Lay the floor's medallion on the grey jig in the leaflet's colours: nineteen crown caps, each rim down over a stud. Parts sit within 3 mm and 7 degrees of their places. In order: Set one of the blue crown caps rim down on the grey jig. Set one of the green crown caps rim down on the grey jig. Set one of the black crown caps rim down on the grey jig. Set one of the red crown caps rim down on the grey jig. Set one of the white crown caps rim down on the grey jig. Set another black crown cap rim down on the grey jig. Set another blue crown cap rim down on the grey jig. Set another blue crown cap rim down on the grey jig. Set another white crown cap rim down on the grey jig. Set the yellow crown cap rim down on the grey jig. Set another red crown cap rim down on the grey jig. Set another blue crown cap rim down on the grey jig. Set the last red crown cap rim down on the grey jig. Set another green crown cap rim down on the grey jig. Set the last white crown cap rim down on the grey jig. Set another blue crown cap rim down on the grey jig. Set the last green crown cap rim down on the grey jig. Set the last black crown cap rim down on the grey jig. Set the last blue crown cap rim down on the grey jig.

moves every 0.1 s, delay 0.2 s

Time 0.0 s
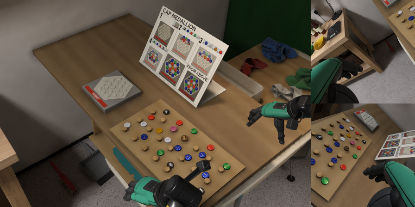C544 R593712432501600500427501568096t515488623i521606624m504606625r487607622l472604602e670711378 L500708364500600500574500432096t515512623i521394624m504394625r487393622l472396602e481695278

hold
R501497499 L501497499
R502490498e501499507 L502490498e497501506
R502482498501500501500e502495511 L502482498501500501500e497497509
R502475498e503487511 L503475498e499491508
R502473498e501480508 L502472498e502487507
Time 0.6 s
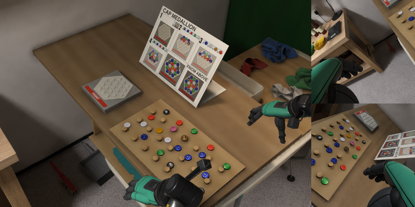C544 R593709432500600500427501568096t515488623i521606624m504606625r487607622l472604602e670711379 L500706363500600500574500432096t515512623i521394624m504394625r487393622l472396602e481695279

R501471499e501476505 L501471499e504485507
R500475500e501476503 L500475500e504485504
R499479500e503478502 L500480500e503485502
R500479500e503477501 L500479500e504484501
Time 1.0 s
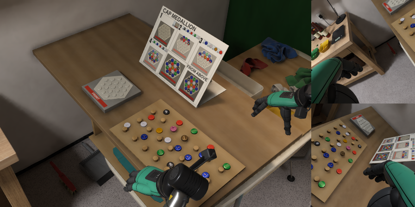C544 R594698431500600500427500569096t515488623i521606624m504606625r487607622l472604602e670703383 L501694363499600501574501433096t515512623i521394624m504394625r487393622l472396602e482690282

R500477500e503475500 L500477500e505483501
R500478500e503475499 L500478500e505483501
R499479500e503476499 L499480501e504484501
R499480500e503476499 L499481501e504485501
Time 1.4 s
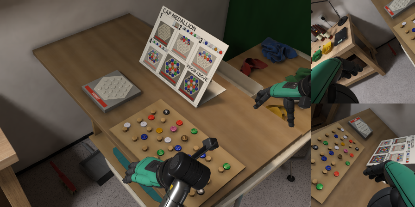C544 R594690431500600500427500569096t515488623i521606624m504606625r487607622l472604602e671693383 L501686363499600501574501433096t515512623i521394624m504394625r487393622l472396602e483683283

R499479501e503475499 L499480501e504485501
R499479501e503474498 L500479500e505485502
R499479501e502474498 L499480501e505486503
R498482501e502476499 L499482501500500499500e504490504
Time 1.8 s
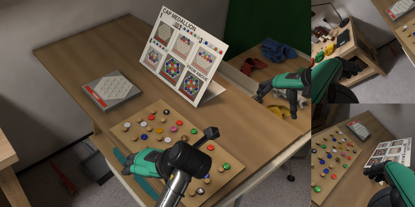C544 R594681431500600500427500569096t515488623i521606624m504606625r487607622l472604602e672683382 L500677363499600501574501433096t515512623i521394624m504394625r487393622l472396602e485677283

R498486501e502480501 L498487502e503492504
R498493501500500499500e501488502 Le502499505
R499499501 L499500501
hold
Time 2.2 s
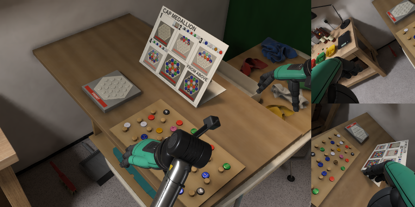C544 R593674432500600500427500569096t515488623i521606624m504606625r487607622l472604602e673673382 L500670363500600501574500433096t515512623i521394624m504394625r487393622l472396602e487672285

hold
hold
hold
hold
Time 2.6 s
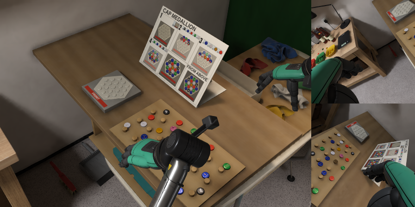C544 R593675432501600500427501569096t515488623i521606624m504606625r487607622l472604602e673672382 L499671364500600500574500433096t515512623i521394624m504394625r487393622l472396602e487673285

B501502497
B503506491
B506512485
B509517478
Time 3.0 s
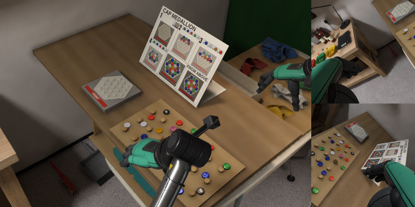C544 R594674432501600500428501569096t515488623i521606624m504606625r487607622l472604602e673672382 L500671364500600501573500432096t515512623i521394624m504394625r487393622l472396602e487673286

B511522472
B514526465
B516530460
B519534453
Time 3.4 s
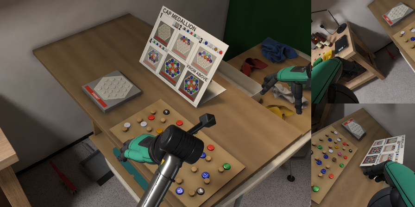C544 R595674429501600500432501574096t515488623i521606624m504606625r487607622l472604602e672672375 L497671367500600501569500427096t515512623i521394624m504394625r487393622l472396602e481673290

B521539448
B525543442
B527547437
B529550432
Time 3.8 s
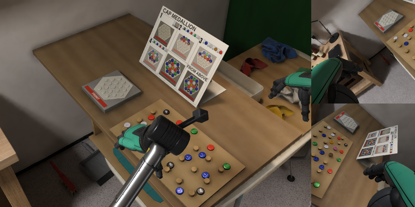C544 R600674423501600500443500582096t515488623i521606624m504606625r487607622l472604602e668672360 L494671375500600500558500419096t515512623i521394624m504394625r487393622l472396602e468673300

B530553428
B532555424
B534558420
B536560417
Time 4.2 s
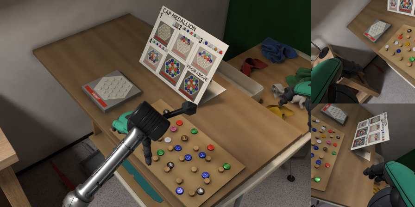C544 R603674413501600500460500592096t515488623i521606624m504606625r487607622l472604602e659672339 L491671387500600500542500409096t515512623i521394624m504394625r487393622l472396602e451673317

B537563415
B538564413
B539565411
B540566409
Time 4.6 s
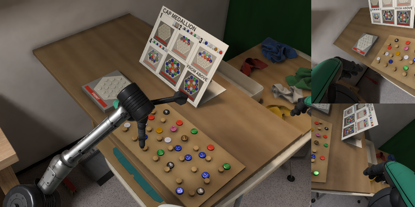C544 R606674401501600500482500598096t515488623i521606624m504606625r487607622l472604602e643672316 L490671401500600500519500402096t515512623i521394624m504394625r487393622l472396602e435673343

B540567408
B540567408
B540566408
B540566409
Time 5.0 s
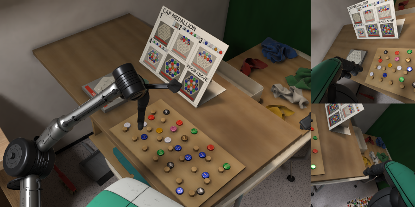C544 R605674387501600500508500600096t515488623i521606624m504606625r487607622l472604602e619672296 L493671417501600500493500400096t515512623i521394624m504394625r487393622l472396602e425673374

R501501501500500501500 L501500501 B540565410
B539564412
B537563414
B536561417
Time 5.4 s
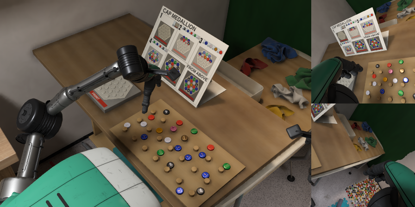C544 R600674374500600500533500594096t515488623i521606624m504606625r487607622l472604602e591672282 L500671432501600500468500405096t515512623i521394624m504394625r487393622l472396602e423673408

B535559419
B533556423
B531554427
B529551431
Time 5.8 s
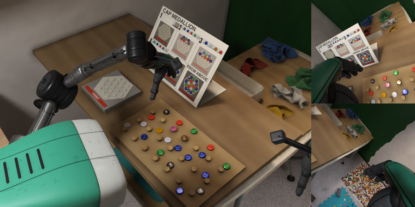C544 R594674365500600500552500585096t515488623i521606624m504606625r487607622l472604602e563672277 L508671442501600500450500414096t515512623i521394624m504394625r487393622l472396602e429673438

B527548435
B525543441
B523540446
B520536451
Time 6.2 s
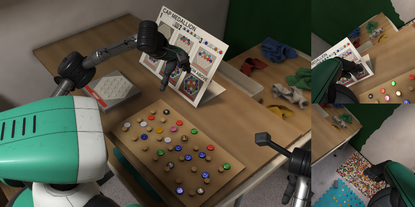C544 R586674357500600500569500572096t515488623i521606624m504606625r487607622l472604602e539672277 L519671451501600500432500427096t515512623i521394624m504394625r487393622l472396602e440673461

B517532457
B514527464
B512523470
B509518476
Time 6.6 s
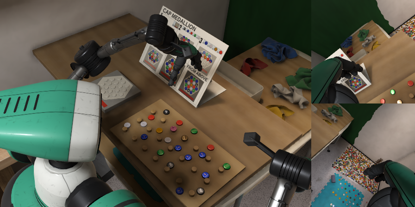C544 R581674353500600500577501563096t515488623i521606624m504606625r487607622l472604602e522672280 L526671455501600500424500436096t515512623i521394624m504394625r487393622l472396602e450673477

B507513482
B504508489
hold
hold
